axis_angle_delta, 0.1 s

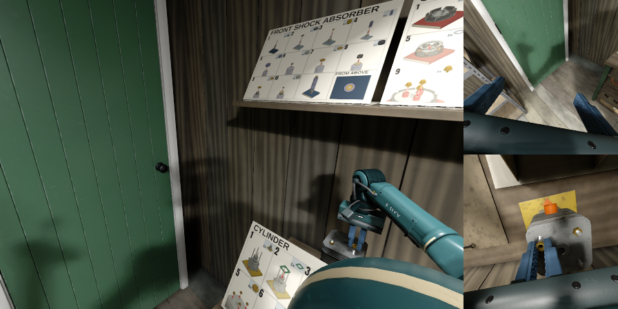R 138 -711 253, 0 0 -100, 100 -5 0, 12. L 418 265 499, 68 -51 -53, -73 -55 -41, 110. Base. Head -50 17. Camera 89 -71 694, 62 -73 -29, -76 -64 0

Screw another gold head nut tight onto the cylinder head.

right position: 0.0 0.0 -0.3; rotation: -0.17 -0.38 -0.91 0.1; gripper: 0.0
left position: 0.0 0.0 0.0
